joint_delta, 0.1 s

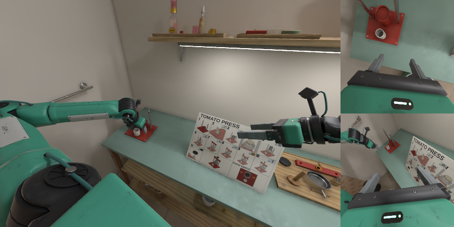R joints 56 24 -30 119 -96 87 12, 510 -15 385, 13 81 -58, 91 -33 -25, 110. L joints 52 95 -58 132 -112 77 53, 430 479 196, 31 19 -93, 22 -97 -13, 75. Torso joints 632. Base. Camera 126 51 659, 67 45 -58, 56 -83 0

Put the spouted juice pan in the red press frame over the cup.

R500500500501500500501500 L510445521496502543526503 B500500500
